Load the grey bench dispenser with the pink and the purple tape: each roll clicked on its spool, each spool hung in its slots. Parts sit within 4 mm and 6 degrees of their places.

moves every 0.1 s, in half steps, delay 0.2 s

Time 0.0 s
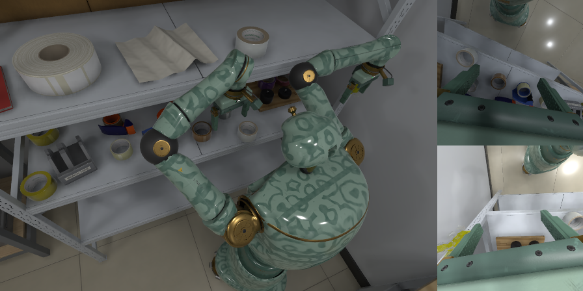C555 R645668433500600500416500446110e578630412 L519660386500600499417500445110e472627336

hold
E492500
E470500
E439500
E405500
E376500
E356500
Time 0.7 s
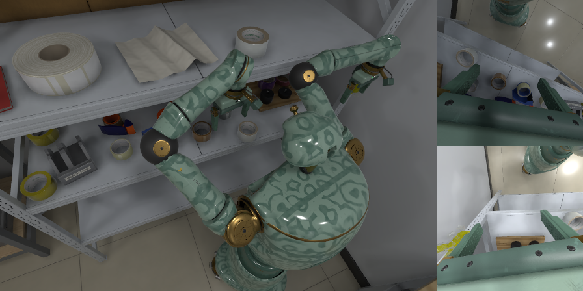C555 R645668433500600500416500446110e578630412 L519660386500600499417500445110e472627336

E347500
E350500
E364500
E389500
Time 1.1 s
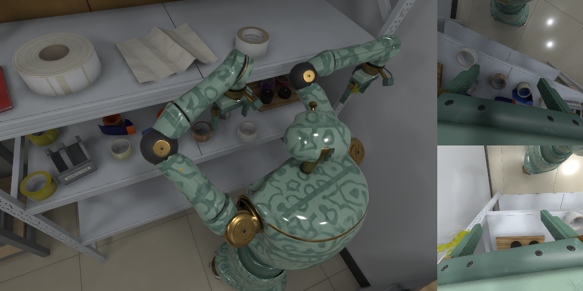C555 R645668433500600500416500446110e578630412 L519660386500600499417500445110e472627336

E423500
hold
hold
hold
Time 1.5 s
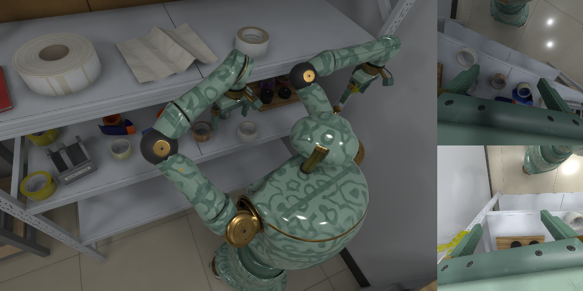C555 R645668433500600500416500446110e578630412 L519660386500600499417500445110e472627336

hold
hold
hold
hold
B498498503
